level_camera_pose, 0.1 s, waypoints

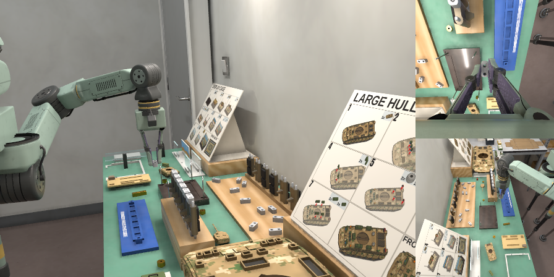R -178 310 1149, 1 100 1, -98 1 -20, 14. Base. Camera 1275, -1 22 98, 100 6 0
R455577537501600501402501480014 B500500500

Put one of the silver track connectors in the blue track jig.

R444583536500600500403500476000
